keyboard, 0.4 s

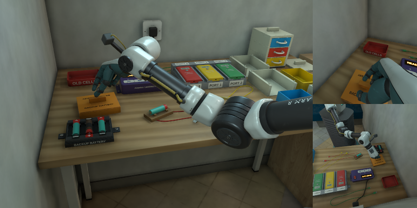R -185 389 755, -55 80 -23, -37 1 93, 13, tips 15 27 124, 15 67 125, 7 43 73, -10 40 66, -21 39 59. Base. Camera 467, 1 50 87, 100 -2 0

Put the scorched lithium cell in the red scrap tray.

> a1 r5 s44 i13 q25 l16
